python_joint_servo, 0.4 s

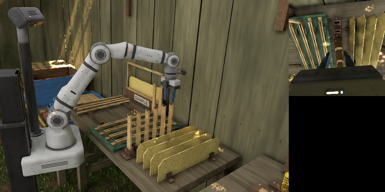R joints 10 29 73 0 79 -26, 648 -100 265, 1 1 -100, 28 -96 0, 42. Torso joints 400. Base. Camera 65 -1247 748, 33 88 -34, 94 -34 3
arm.servo_j([0.170, 0.500, 1.266, 0.006, 1.370, -0.454])
arm.gripper.move(0.042)
torso.move(0.400)
base.move(0.000, 0.000, 0.000)

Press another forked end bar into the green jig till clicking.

arm.servo_j([0.186, 0.504, 1.261, 0.002, 1.372, -0.469])
